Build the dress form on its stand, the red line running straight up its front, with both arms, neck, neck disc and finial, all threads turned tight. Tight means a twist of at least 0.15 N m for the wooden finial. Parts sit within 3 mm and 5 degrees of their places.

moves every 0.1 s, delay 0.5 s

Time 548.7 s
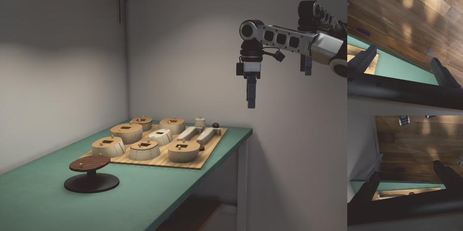C511 R617552688500600500489500401110e661520740 L558567618500600500488500401110e617529579

hold
R500498500 L500498500
R500493500e500493500 L500493500e500493500
R500487500e500486500 L500487500e500486500
R500481500e500481500 L500481500e500481500
R500477500e500479499 L500477500e500480501
R500475500e500479499 L500475500e500479502
R500478500e500480500 L500478500e500480501
R500481500e500480500 L500480500e500480500
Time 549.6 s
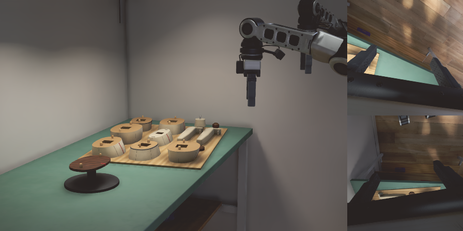C511 R617549688500600500489500401110e661517740 L558563618500600500488500401110e617526580

R500481500e500480500 L500481500e500480500
R500480500e500480500 L500481500e500480500
R500480500e500480500 L500480500e500480500
R500480500e500480500 L500480500e500480500
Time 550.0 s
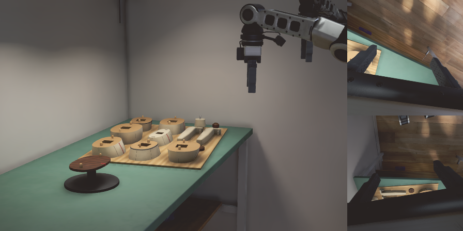C511 R617538688500600500489500401110e661508740 L558553618500600500488500401110e617517580

R500481500e500480500 L500481500e500480499
R500481500e500480500 L500481500e500480499
R500480500e500480500 L500480500e500480500
R500480500e500480500 L500480500e500480500
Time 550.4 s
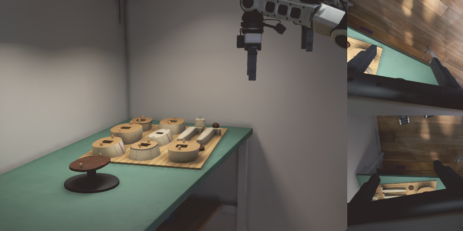C511 R617531688500600500489500401110e661501740 L558545618500600500488500401110e617511580

R500481500e500480501 L500481500e500480499
R500485500e500481502 L500485500e500480497
R500492500e500488502 L500492500e500487497
R500498500
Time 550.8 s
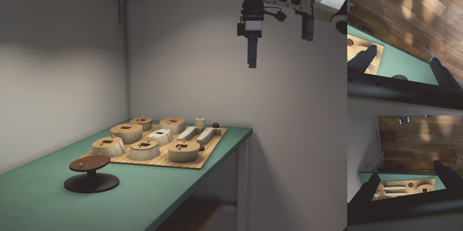C511 R617521688500600500489500401110e661490740 L558535618500600500488500401110e617499580

hold
hold
hold
hold
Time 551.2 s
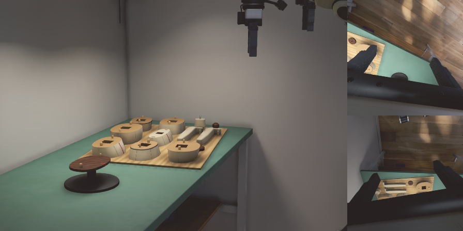C511 R617514688500600500489500401110e661482740 L559529618500600500488500401110e617492579

B505500507
B516500521
L498501499 B528501536
R496501499 L497502498 B538502549
B546502560
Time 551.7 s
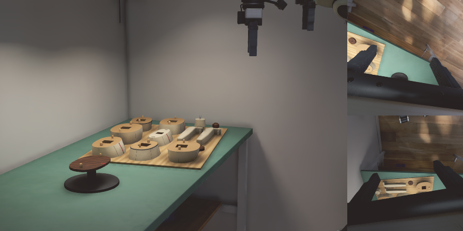C511 R617514688500600500489500401110e661482740 L559529618500600500488500401110e617492579

B551503567
R499500499 B553503569
B552504568
B548503564
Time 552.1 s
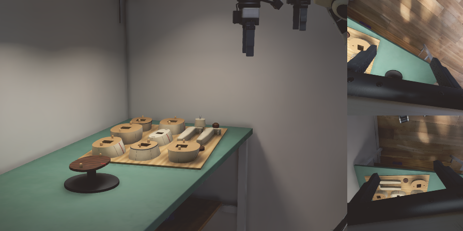C511 R602514681500600500499500400110e641482738 L551529606500600500498500400110e613492573

B542503557
B534502545
B523501531
R502499502 L501499501 B511500516
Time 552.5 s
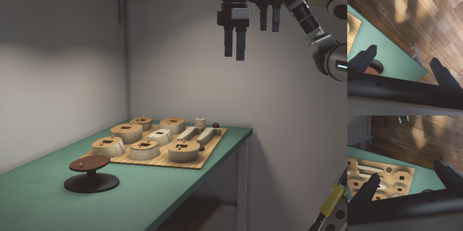C511 R573515662500600500520500402110e599482725 L539529578500600500519500402110e606492558

L501498502 B506500503
B512500494
B524500490
B537499487
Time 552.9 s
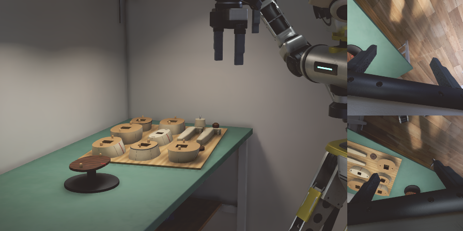C511 R556515645500600500533500406110e573482712 L534529557500600500533500406110e604492548

B548499484
B556499481
L499501500 B561499480
L499501500 B563499479
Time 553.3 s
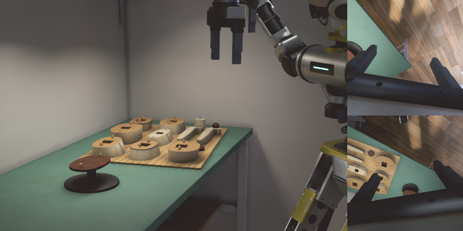C511 R552514645500600500533500406110e568482711 L529529557500600500532500405110e597492546

B563499478
R500500501 B560499479
B555499481
R501500500 B547499483
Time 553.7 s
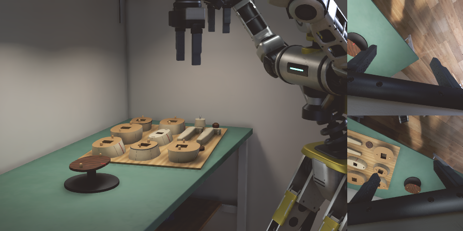C511 R529514642500600500527500404110e550482707 L501529555500600500527500404110e570492542

B538499487
B527499491
B515500495
hold
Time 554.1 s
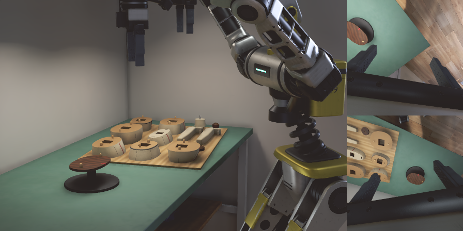C511 R504514641500600500521500402110e529482705 L471529556500600500521500402110e538492538

hold
hold
hold
hold
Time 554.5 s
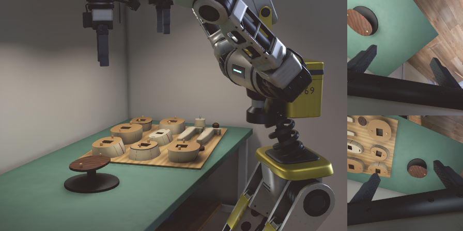C511 R491515641500600500518500402110e519482704 L456529557500600500518500402110e523492537

hold
hold
R496506498500504500500 L505505500
R491513496500509500500 L511512500
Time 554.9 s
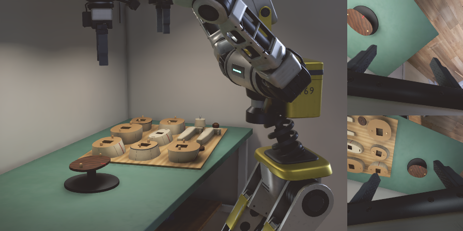C511 R492514641500600500518500402110e519482704 L457529557500600500518500402110e523492537

R484524493500517500500 L520522499
R478533490500524500500e492501492 L528530499
R475538488500527500500e486504490 L532534499e520507467
R474540488500529500500e480508490 L534536500
R473541488500529500500 L534537500
